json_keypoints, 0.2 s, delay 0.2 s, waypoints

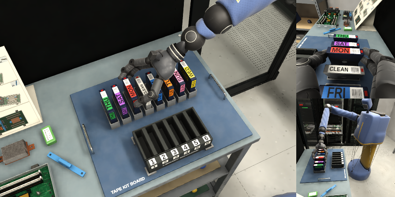R 818 408 119, 19 82 -54, 97 -23 0, 95, tips 0 -61 177, 15 57 178, -15 57 178. Base. Camera 322 666 900, 46 -30 -84, -60 -80 -4
{"arm": {"points": [795.3, 309.7, 184.7, 762.1, 420.9, 119.4, 874.4, 394.7, 119.6], "thumb": [0.0, -60.7, 176.8], "index": [15.2, 57.2, 178.2], "middle": [-15.2, 57.1, 178.2]}, "base": [0.0, 0.0, 0.000]}

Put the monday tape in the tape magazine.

{"arm": {"points": [765.5, 319.6, 254.9, 738.9, 428.8, 189.1, 837.5, 406.5, 189.9], "thumb": [0.0, -27.6, 172.2], "index": [15.2, 29.2, 175.2], "middle": [-15.2, 30.0, 175.2]}, "base": [-0.1, -0.7, 0.000]}
